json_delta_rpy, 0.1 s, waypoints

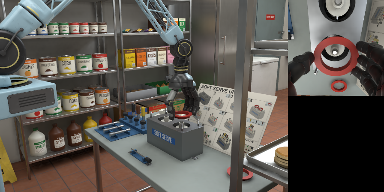R 686 -248 190, 1 -1 -100, 98 -20 1, 87, tips 0 -56 176, 30 47 178, 0 54 178, -30 47 178. Base. Camera -203 -892 527, 69 68 -23, 70 -72 -3

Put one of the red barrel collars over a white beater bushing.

{"arm": {"position": {"x": -0.7, "y": -1.0, "z": -10.0}, "rotation": {"roll": 0.0, "pitch": -0.2, "yaw": 0.5}, "grip": 0.48, "thumb": {"thumb_x": 0.0, "thumb_y": 12.7, "thumb_z": -0.7}, "index": {"index_x": 0.0, "index_y": -3.6, "index_z": -0.7}, "middle": {"middle_x": 0.0, "middle_y": -12.9, "middle_z": -0.3}, "ring": {"ring_x": 0.0, "ring_y": -4.0, "ring_z": 0.0}}, "base": {"forward": 0.7, "left": 0.0, "turn_left": 0.0}}
